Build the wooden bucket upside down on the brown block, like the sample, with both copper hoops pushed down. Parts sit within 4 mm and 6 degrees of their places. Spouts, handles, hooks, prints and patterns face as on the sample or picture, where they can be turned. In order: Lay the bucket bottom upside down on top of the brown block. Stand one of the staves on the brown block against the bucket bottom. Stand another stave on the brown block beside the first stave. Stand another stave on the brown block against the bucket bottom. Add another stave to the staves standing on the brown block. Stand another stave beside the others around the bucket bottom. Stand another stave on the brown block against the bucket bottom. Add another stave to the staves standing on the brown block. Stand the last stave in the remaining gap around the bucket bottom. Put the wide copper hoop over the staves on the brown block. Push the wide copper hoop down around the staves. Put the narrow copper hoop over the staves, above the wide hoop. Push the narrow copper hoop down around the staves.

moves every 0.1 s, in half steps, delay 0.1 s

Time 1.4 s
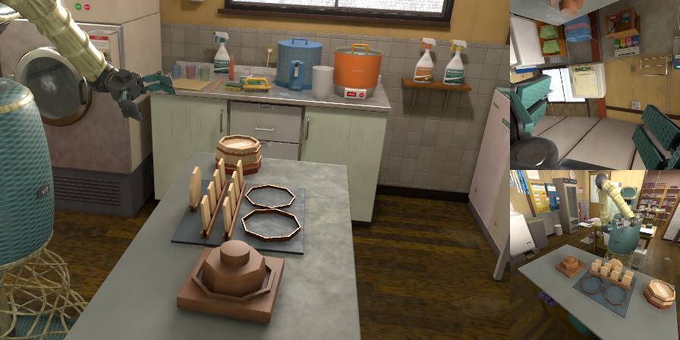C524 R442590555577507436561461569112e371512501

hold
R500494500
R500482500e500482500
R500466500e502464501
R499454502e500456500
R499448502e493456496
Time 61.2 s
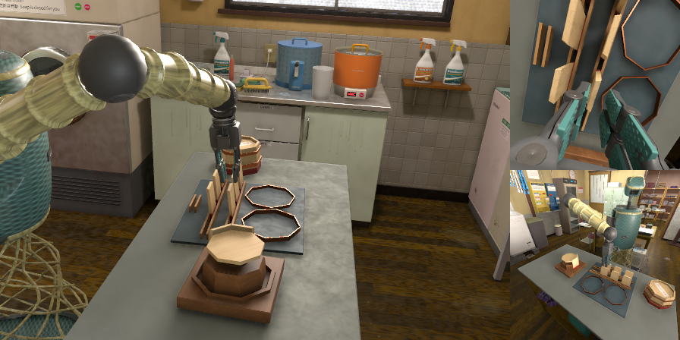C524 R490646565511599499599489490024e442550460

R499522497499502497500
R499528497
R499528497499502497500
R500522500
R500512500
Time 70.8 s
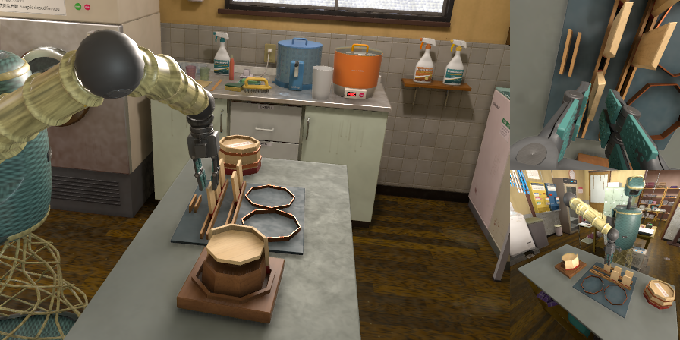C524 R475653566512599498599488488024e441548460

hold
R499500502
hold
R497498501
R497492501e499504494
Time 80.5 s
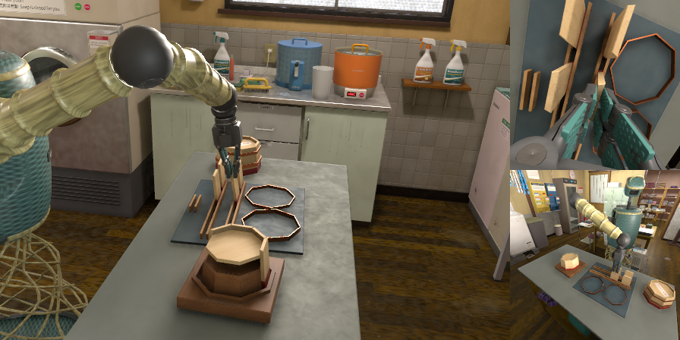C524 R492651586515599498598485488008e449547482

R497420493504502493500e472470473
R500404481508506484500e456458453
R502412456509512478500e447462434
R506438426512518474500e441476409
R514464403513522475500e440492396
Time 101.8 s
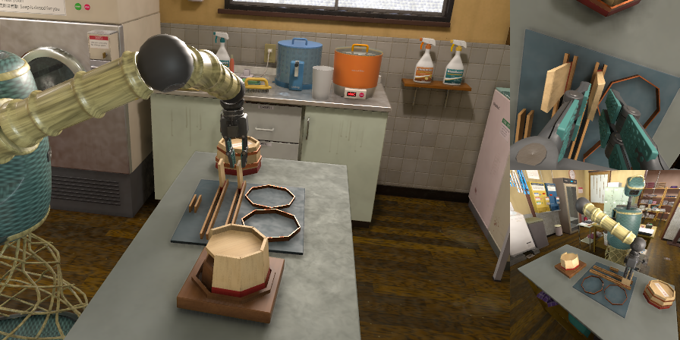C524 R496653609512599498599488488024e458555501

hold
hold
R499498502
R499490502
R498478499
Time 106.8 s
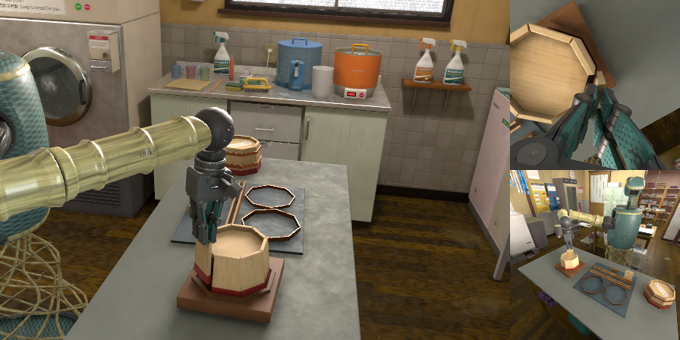C524 R480641474493600495416491446008e393586399

hold
R499498502
hold
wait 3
R498498503
hold
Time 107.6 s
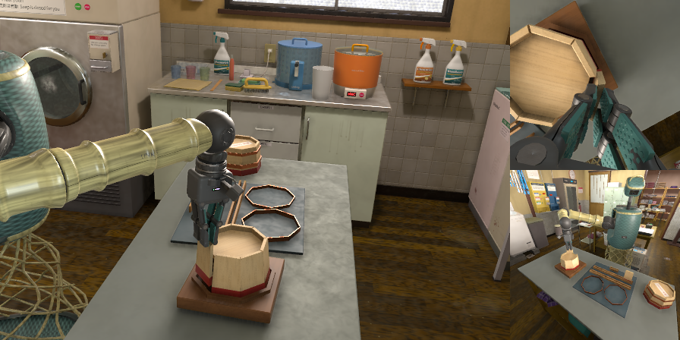C524 R481641474493600495416492446008e393586399

R501498503
hold
hold
R502506504
R503514507
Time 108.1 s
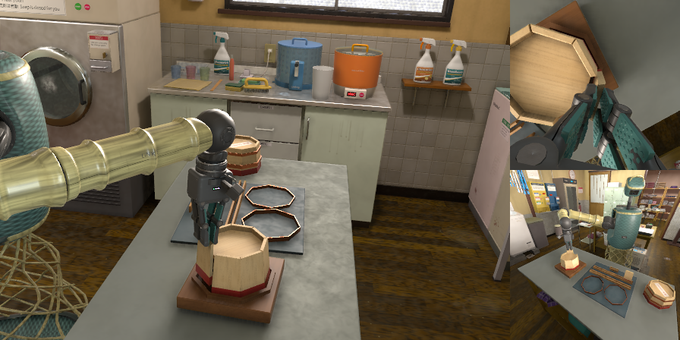C524 R481641474493600495416492446008e394585399

R505518508
R504518505
R503518502499500502500
R501516503
R502512504499500502500
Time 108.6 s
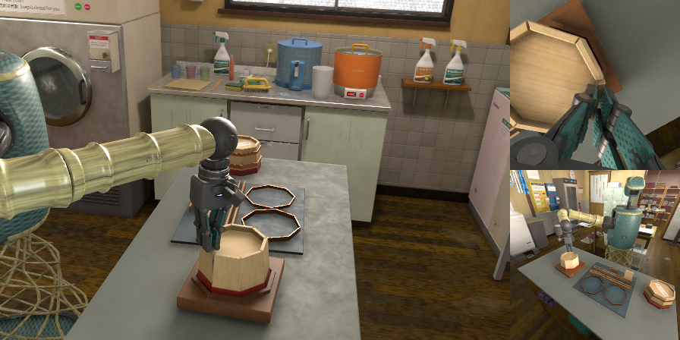C524 R482646475492600495416491446008e396584400

R501508503499500502500
hold
hold
R499502502500500500510
R499502502500500500509
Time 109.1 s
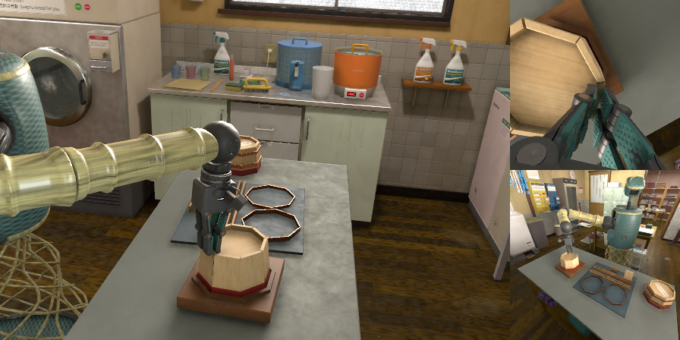C524 R482647475491599494416489446008e397583401

hold
hold
R499492502
R499486502
R501476510500500500507
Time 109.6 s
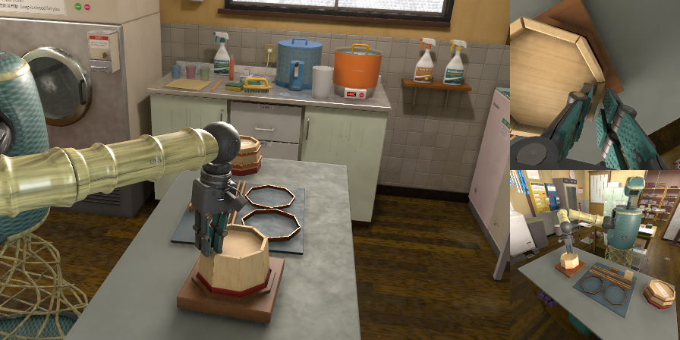C524 R482647476491599494416489446017e397583401

R500464526499502497500
R499462554498504492500
R500472583499506483500e525460525
R499482599500508474500e526462526
R499490603502512471500e523460527
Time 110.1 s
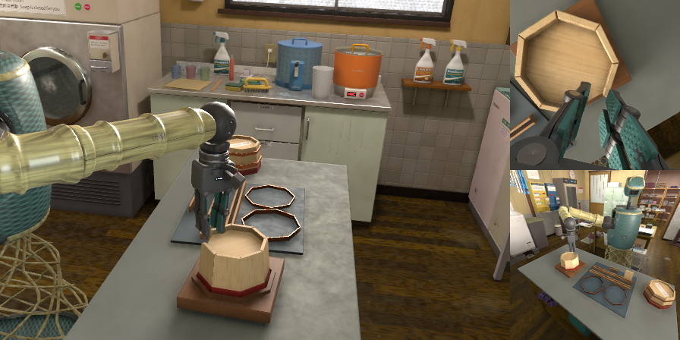C524 R483639489500600493414497450024e402573406

R500492602507514469500e524462529
R500494602510514469500e526464530
R499496603512514474500e532460536
R497498607515514483500e540458546
R498500608516516489500e546456555
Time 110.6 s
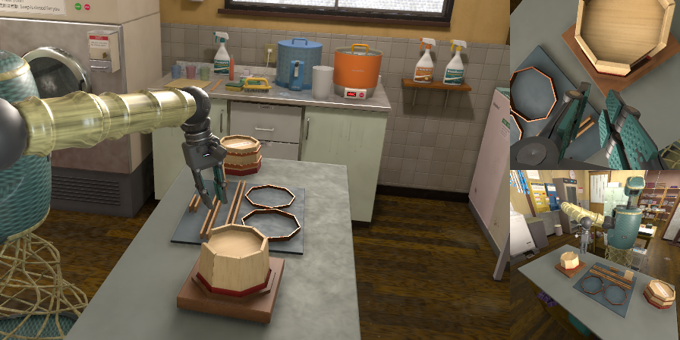C524 R482638515524597497411521461024e408563414

R498500608517516492500e549456561
R498500608516514493500e548458566
R498500608515514495500e550462571
R498500608515516498500e549464576
R498500608515516498500e548466577
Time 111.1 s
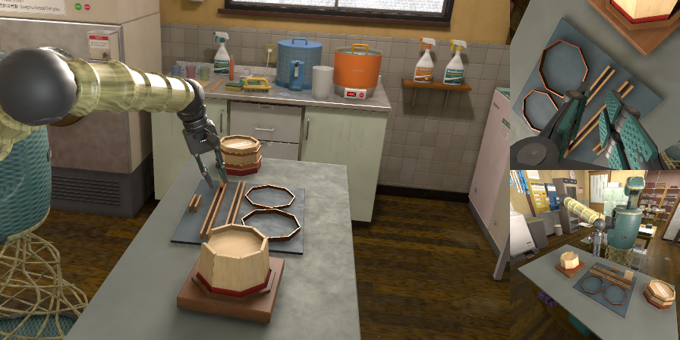C524 R482638547532595506408532480024e425548438

R498500586512512496500e537476561
R499500547508506498500e519488533
R500498519e507496511
R500498512503502499500e505500508
R500500514e505498510
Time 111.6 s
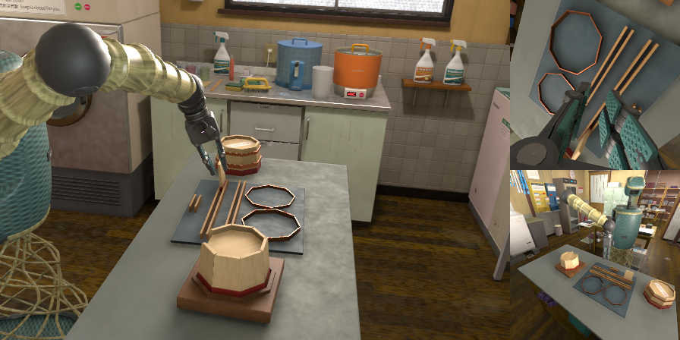C524 R481638562534593511407535489024e430544448

R500500514502502501500
R499500513
R499500513503502499500
R493506526502500501500e492452542
R486512534501496503500e470392590
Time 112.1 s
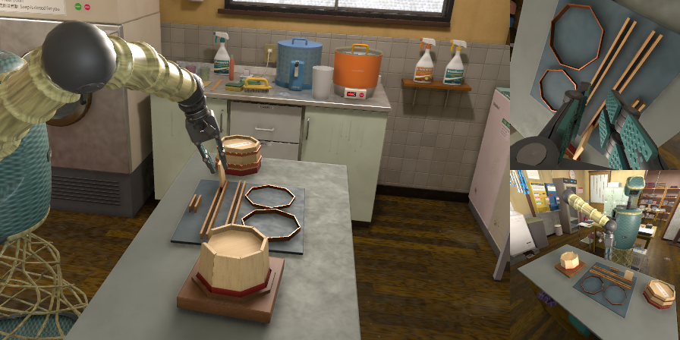C524 R481638566534593512407535492024e431539454

R491504525499500502500e442360615
R504490505501506498500e420360620
R511486493502506497500e434404586
R507492500502504497500
R502500508503504499500
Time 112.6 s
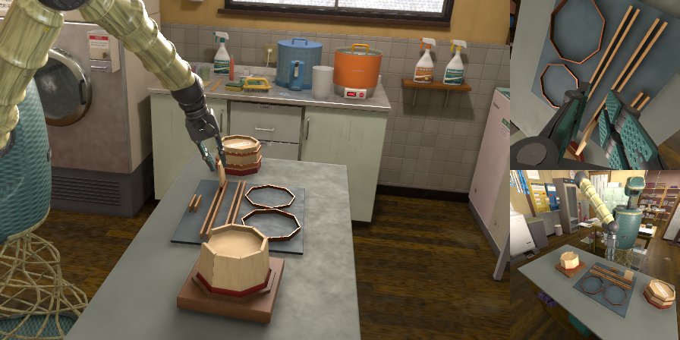C524 R481638570534593512407535493024e417513477

R499500516
R496500547500506507500
R496502585499514513500e519484602
R501504604497516517500e508472645
R496504608493516522500e506480652
